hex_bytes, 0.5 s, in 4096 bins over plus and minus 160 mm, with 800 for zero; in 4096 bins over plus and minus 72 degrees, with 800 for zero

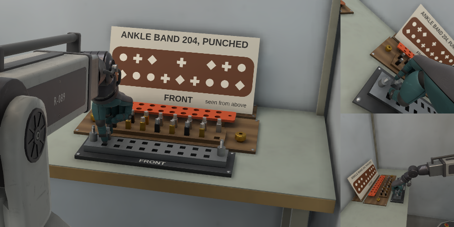R -127 569 1167, 1 100 3, 22 -3 97, 7, tips 15 29 122, 15 67 123, 7 34 78, -8 30 74, -18 31 64. Base. Camera 604, 1 41 91, 100 -3 0

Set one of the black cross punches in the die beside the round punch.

81A8F05C68188017F9EAA80080080080080080080080F83B7F38098277FD80983C800800800
